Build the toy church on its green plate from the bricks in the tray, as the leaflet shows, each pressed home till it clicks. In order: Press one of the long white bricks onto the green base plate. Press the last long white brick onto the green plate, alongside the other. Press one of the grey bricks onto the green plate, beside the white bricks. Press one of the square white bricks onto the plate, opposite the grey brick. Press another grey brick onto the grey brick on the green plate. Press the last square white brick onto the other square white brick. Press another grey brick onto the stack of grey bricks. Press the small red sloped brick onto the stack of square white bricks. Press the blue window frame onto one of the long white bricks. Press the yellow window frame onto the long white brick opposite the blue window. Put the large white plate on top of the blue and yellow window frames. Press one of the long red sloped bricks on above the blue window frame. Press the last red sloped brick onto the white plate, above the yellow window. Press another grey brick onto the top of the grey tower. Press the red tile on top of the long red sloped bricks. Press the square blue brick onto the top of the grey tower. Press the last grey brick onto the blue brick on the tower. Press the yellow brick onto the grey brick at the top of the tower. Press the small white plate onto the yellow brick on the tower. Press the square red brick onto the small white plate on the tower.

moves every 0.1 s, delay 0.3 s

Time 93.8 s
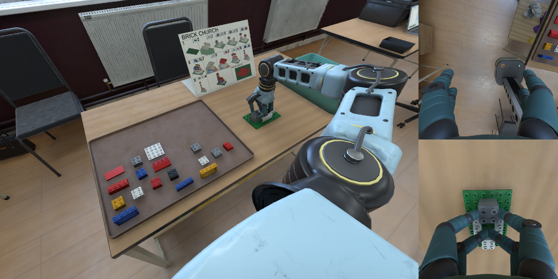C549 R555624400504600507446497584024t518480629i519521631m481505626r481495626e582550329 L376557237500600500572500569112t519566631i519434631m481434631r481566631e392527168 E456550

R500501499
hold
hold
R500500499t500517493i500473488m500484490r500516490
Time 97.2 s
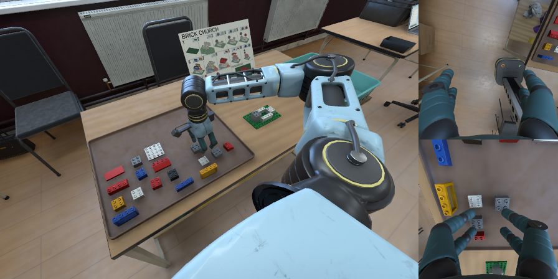C549 R490616347507600506446499584043t518471631i519530631m481529631r481471631e564549340 L377556237500600500572500569112t519566631i519434631m481434631r481566631e393527167 E456550

R445501453e435504503
R446501454e435501498
R447501455499500501500
R450501459
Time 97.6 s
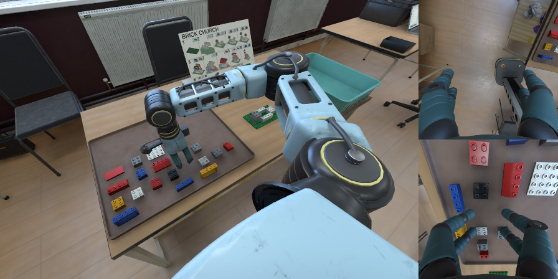C549 R471616332508600506447500585043t518471631i519530631m481529631r481471631e543550346 L377556237500600500572500569112t519566631i519434631m481434631r481566631e393527166 E456550

R456500463
R465502470
R474504477
R483504485
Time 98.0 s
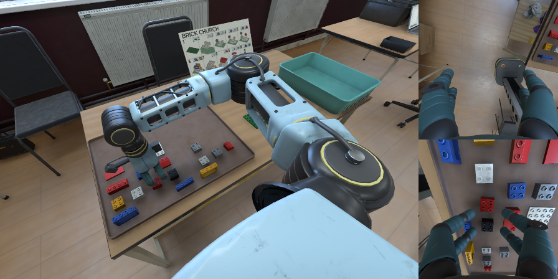C549 R453616318508600505447500585043t518471631i519530631m481529631r481471631e521550344 L377556237500600500572500569112t519566631i519434631m481434631r481566631e393527167 E456550

hold
hold
hold
hold
